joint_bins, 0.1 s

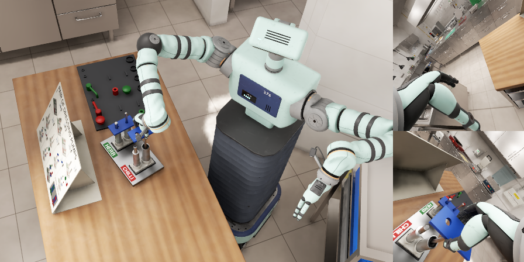R joints 112 57 -104 95 -132 139 -74, 470 -264 235, -2 -1 -100, -29 -96 1, 47, tips 13 9 105, 17 68 105, 3 69 105. L joints 16 115 12 113 125 -80 56, 418 376 366, 0 0 -100, -100 0 0, 81, tips 13 10 103, 18 -89 104, 3 -90 105. Torso joints 288. Base. Camera 1137 425 1544, -49 -33 -81, -62 78 6

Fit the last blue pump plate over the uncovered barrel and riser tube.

125 125 129 124 127 124 128 102 128 128 128 128 128 128 128 128 128 128 128 128 128 128 127 128 255 128 128 128 128 128 128 128 128 128 128 128 128 128
